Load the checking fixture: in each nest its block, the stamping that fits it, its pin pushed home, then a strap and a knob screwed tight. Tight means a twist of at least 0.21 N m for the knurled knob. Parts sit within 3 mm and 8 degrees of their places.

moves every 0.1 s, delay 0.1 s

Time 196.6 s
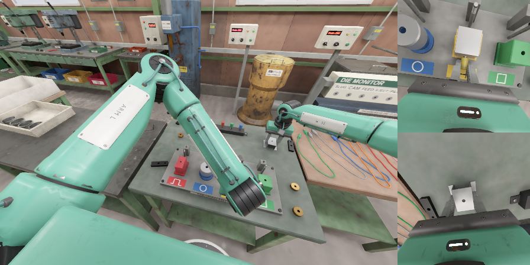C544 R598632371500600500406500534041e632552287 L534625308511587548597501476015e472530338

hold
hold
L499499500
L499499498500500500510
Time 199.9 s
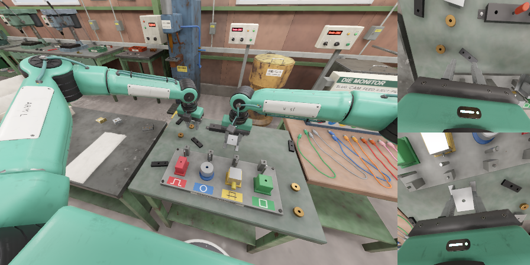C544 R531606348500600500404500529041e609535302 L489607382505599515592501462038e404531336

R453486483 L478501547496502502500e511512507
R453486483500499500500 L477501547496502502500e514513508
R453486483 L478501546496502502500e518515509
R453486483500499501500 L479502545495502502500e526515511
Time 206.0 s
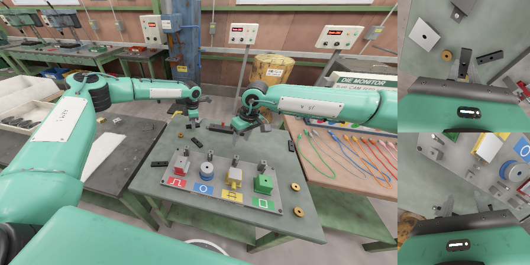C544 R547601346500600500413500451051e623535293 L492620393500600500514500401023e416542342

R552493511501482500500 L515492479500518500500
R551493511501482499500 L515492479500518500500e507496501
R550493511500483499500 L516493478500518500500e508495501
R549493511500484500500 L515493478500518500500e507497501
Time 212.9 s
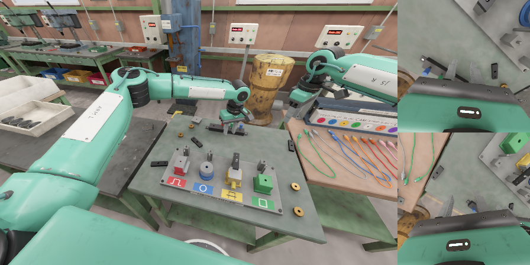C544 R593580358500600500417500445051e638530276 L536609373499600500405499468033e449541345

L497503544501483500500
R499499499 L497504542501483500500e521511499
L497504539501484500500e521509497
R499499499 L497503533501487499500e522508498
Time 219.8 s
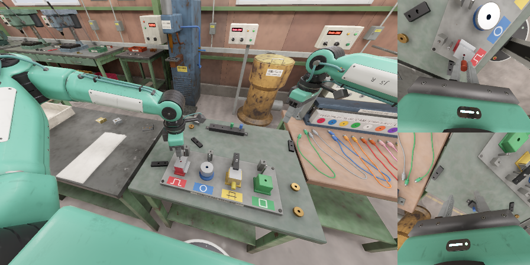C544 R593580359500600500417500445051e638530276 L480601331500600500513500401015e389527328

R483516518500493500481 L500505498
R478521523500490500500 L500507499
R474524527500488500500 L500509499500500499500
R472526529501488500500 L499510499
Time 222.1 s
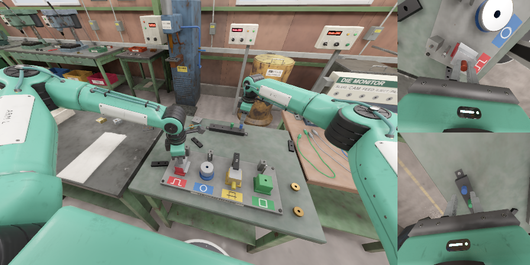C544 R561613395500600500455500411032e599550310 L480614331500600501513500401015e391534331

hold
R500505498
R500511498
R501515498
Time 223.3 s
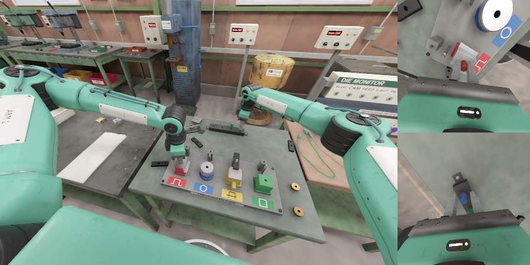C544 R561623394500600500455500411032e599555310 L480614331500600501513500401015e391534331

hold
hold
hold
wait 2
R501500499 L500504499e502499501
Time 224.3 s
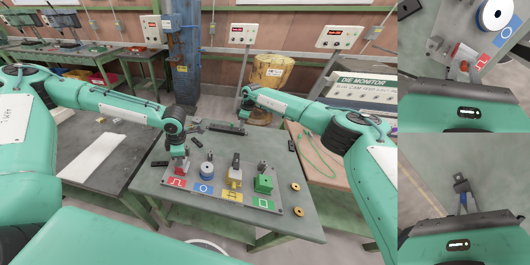C544 R561623394500600500455500411015e599555309 L480614331500600500513500401025e391533330

R500487498 L501482500
R500475498 L502476505500498500500
R500466497 L503476514500495500500
R497463494500499500500e500479499 L505488528500491500500
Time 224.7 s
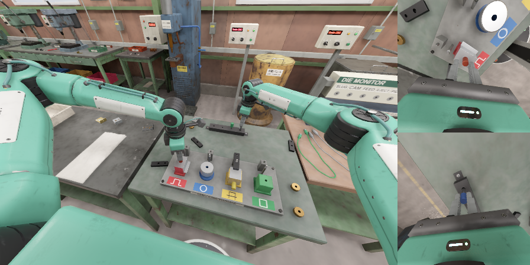C544 R561616394500600500455500411015e599552309 L480606333501600500515500401025e390531329

R494466490500498500500 L508501541500487500540
R490470485500496500500 L510509548500485500540e518504511
R485476478499494500500 L510512551500484500540e521505512
R480481471500493500500 L510512551501484501525
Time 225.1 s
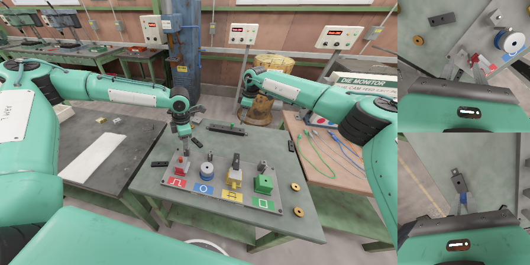C544 R556601388500600500460500408015e603541306 L484608354501600500537499407066e396531333

R475487465500492500500 L510512551501483500500
R471492460500491500500 L510512551501483500500
R469496457499490500500 L510512552501484500500e528511513
R468497456499489500500 L510512552501484500500e532510513
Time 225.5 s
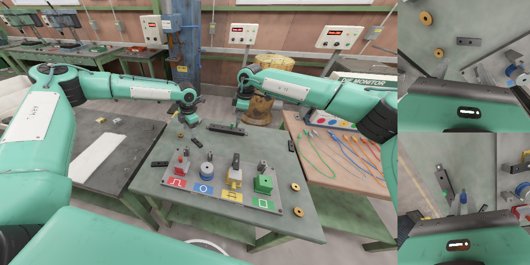C544 R544597371501600500473501404015e608538303 L488613377500600500559500419072e406535338

R468497455499489500500 L510512551501484500500e534513513
R467497455500490500500 L510512551501484500500e537517513
R467498455500490501500 L510512551501484500500e540520512
R467498456499489501500 L510512550501484500500e543521510
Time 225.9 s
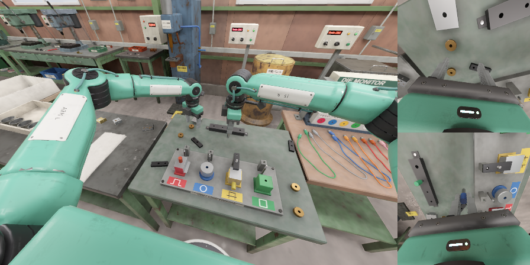C544 R531596355501600501486501401015e609536302 L491618397500600499575500434072e417539342

R467497456499489500500 L510512548501485500500e548520508
R467497455500489500500 L508510540501487500500
R468498455500490500500 L506507532501490500500
R470501459499490500500e484497507 L504504522501493500500
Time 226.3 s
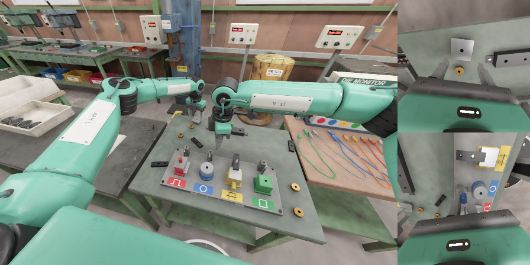C544 R515595333501600501505501400015e604533305 L495623418500600499588499452072e439550346

R474506465499491500500 L503503512501496500500
R484514478 L502501505
R494519491500498501500 L501500500
R500514498
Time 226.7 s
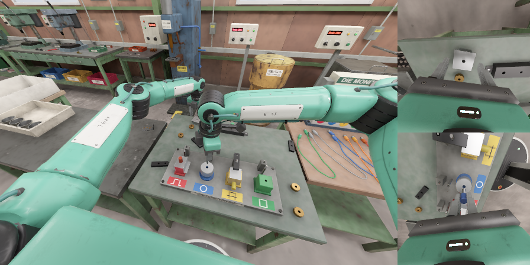C544 R508601323500600500513500401015e599535307 L496624422500600500590499455072e445552346

hold
hold
hold
hold
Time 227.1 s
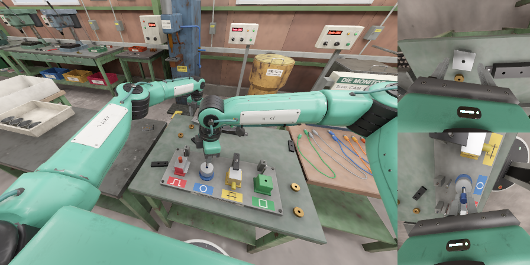C544 R508602323500600500513500401015e599536307 L496624422500600500589500455072e444552346

hold
hold
L500498497
hold
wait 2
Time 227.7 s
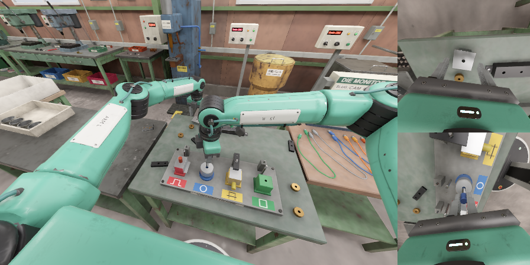C544 R508602323500600500513500401015e599536307 L496624422500600500589500455072e444552346

R500500499 L500505498
R500502499 L500512498
R500504499 L499516498
R500505499 L499516498
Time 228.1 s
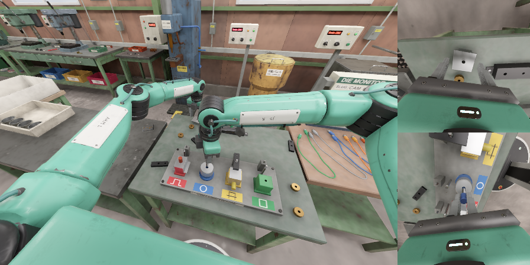C544 R508603323500600500513500401015e599536307 L496627422500600500589500455072e444555346

R500506499 L500513498
R500508499 L500508498500500501460
R500510499 L500502498500500501460
R500510498 L500499498501500500460
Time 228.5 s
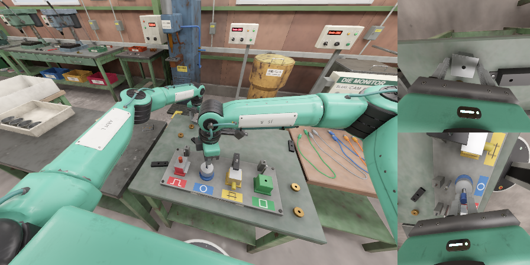C544 R508606323500600500513500401015e599538308 L496633422500600500589500455059e445557346

R500511499 L500499498501500500490
R500512499 L499499499500500500490
R500513499 L500499499500500500490
R500513499
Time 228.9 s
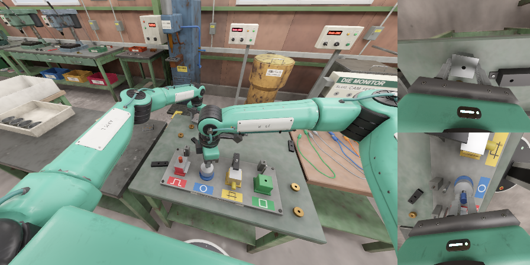C544 R508611324500600500513500401015e598541309 L496633422500600500589500455057e445557346

R500513499
R500512499
R500509499
R500508499
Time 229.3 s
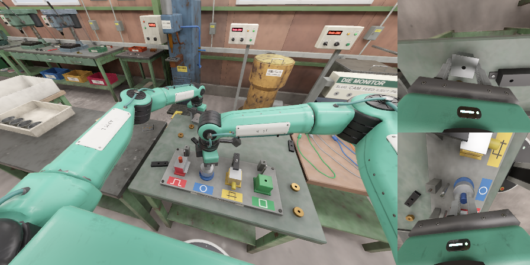C544 R508615324500600500513500401015e598543309 L496633422500600500589500455057e445557346

hold
hold
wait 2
L499499500
hold
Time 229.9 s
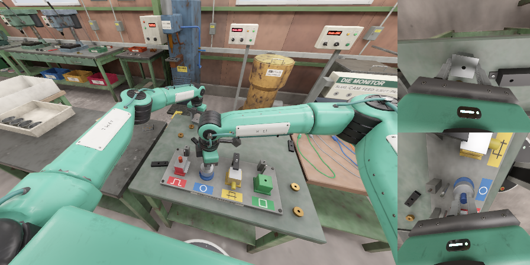C544 R508615324500600500513500401015e598543309 L496633422500600500589500455057e445557346

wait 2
R501504499
R501501499500500500510
hold
R500499498
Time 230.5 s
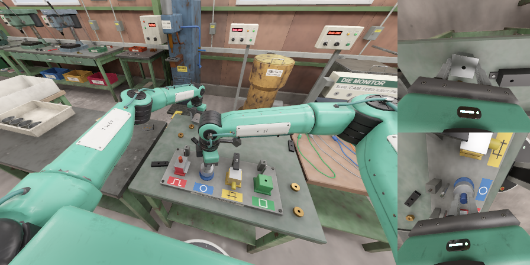C544 R508615324500600500513500401025e599543309 L496633422500600500589500455057e445557346

R500498498
R500497499 L500498498
R500490499 L500491498
R502481499 L501482498
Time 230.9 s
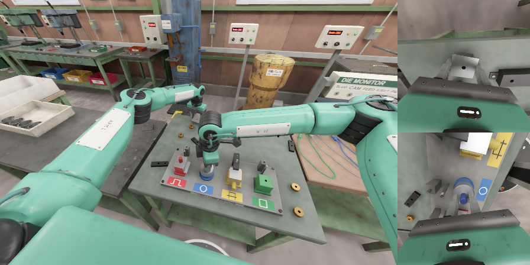C544 R508615323500600500513500401025e599543309 L496633422500600500589500455057e445557346

R511477501 L504472493
R523477504500501500500 L508468485500499500500e495478500
R537484507500503500500 L516474472
R547491510500503500500 L523483462499498500500
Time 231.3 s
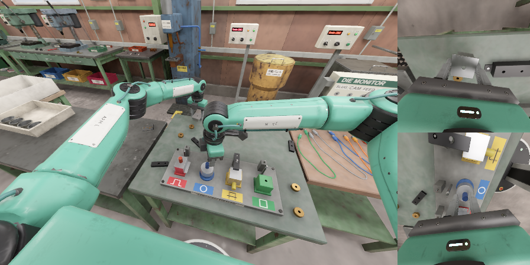C544 R515605325500600500512500401025e608538304 L498621418500600501590501456057e440547346

R552495511500503500500e540499475 L527489456499497500500
R552495511500503500500e538498474 L527490455500497500500e497486498
R551494511500503500500 L528490453500498500500e501485498
R551494511500503499500 L528489453499498500500e505487498
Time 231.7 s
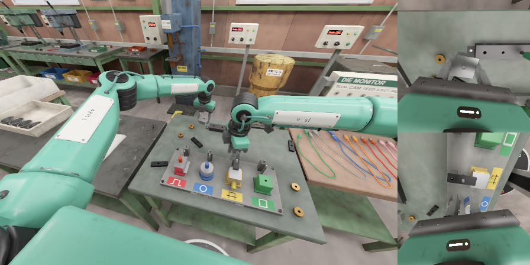C544 R537602330499600500508500400025e624537292 L509617399500600501591501460057e436540345

R551495511500503499500 L527490454499497500500e508491499
R550495511500503500500 L527490454500497500500e510491499
R550495511500503500500 L527490454500498500500e513489498
R551495511500503499500 L527490454499498500500e516490498
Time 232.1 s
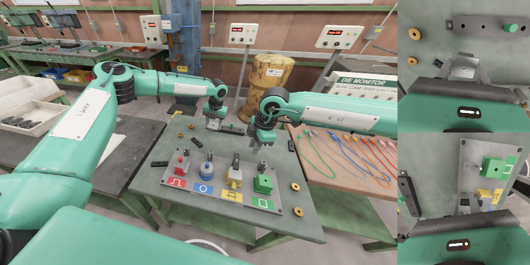C544 R560601336499600500503500400025e637538280 L522613379499600501593501463057e439534344

R551494511500503499500 L527490454499497500500e517492498
R550494512501503500500 L527490455500497499500e518490497
R550495512501503500500 L526490455500498499500
R550495511500503499500 L526489455500498500500
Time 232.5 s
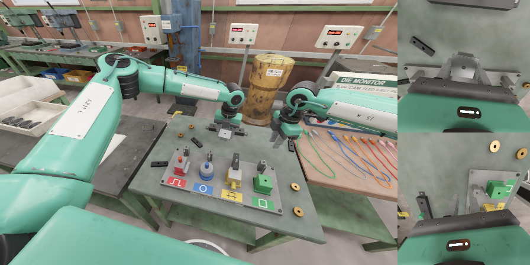C544 R582598341499600500498500400025e645539269 L534609360500600501594500467057e446529343

R549494511500503499500 L527489455500497500500
R549494511500503500500 L526490454499497500500e527491494
R548495511500502500500 L526491454499498500500e528492493
R545495511500502499500 L526490455500498500500e529491491
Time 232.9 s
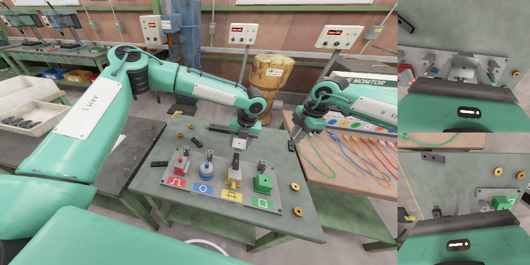C544 R605597347499600500494500400025e649541263 L546605340499600500596501471057e458524340

R538495509500502499500 L525490455500498500500e530492490
R530495507501502499500 L525490456500497499500e531493489
R519497504 L524492457e531495488
R511498502 L522498461500498500500e530498488
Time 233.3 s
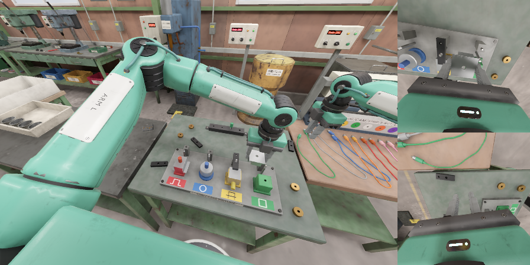C544 R620595351500600500491500400025e649541261 L558601321500600500597500474057e471520335

R504498501500501500500 L515511472
L508522485
L502523494
L499518498
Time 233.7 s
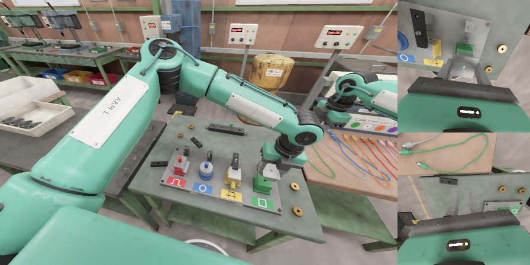C544 R622595351499600500490500400025e649541262 L564607311499600500597501476057e479524333

L498510499
hold
hold
hold
